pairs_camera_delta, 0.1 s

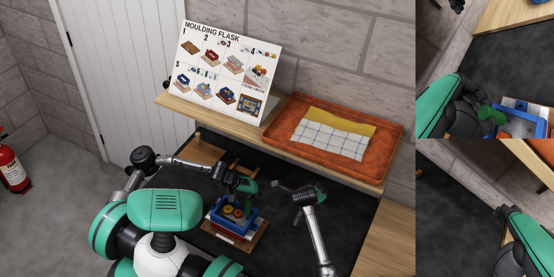R 338 242 1375, 4 71 70, 54 -61 59, 96, tips 15 -36 106, 21 129 107, 4 130 108, -13 131 104, -30 124 85. L 154 246 1495, 4 71 70, -98 18 -13, 19, tips 14 -29 124, 21 -62 125, 4 -63 125, -13 -56 122, -28 -59 109. Base. Camera 2186, -4 -71 -70

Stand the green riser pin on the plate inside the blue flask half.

R: position x=+0 y=+0 z=+0 grip=-1 thumb thumb_x=+0 thumb_y=+0 thumb_z=+0 index index_x=+0 index_y=+0 index_z=+0 middle middle_x=+0 middle_y=-1 middle_z=+0 ring ring_x=+0 ring_y=+0 ring_z=+0 little little_x=+0 little_y=+1 little_z=-1 | L: position x=+2 y=+8 z=+11 rotation rx=+0.2 ry=+0.4 rz=-0.4 grip=-15 thumb thumb_x=+0 thumb_y=-10 thumb_z=-3 index index_x=+0 index_y=+6 index_z=-2 middle middle_x=+0 middle_y=+5 middle_z=-2 ring ring_x=+0 ring_y=+0 ring_z=+0 little little_x=+0 little_y=+0 little_z=+0 | base forward=+0 left=+0 turn_left=+0.0
